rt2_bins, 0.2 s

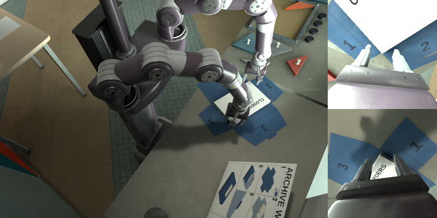R 445 80 46, 0 0 -100, -97 -24 0, 62. L 434 346 44, 0 0 -100, -97 -24 0, 62. Base. Camera 475 -443 1029, -33 37 -87, 86 51 -11

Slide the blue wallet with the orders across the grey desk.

0 124 126 131 128 128 88 153 134 129 131 128 128 87 153 128 128 128
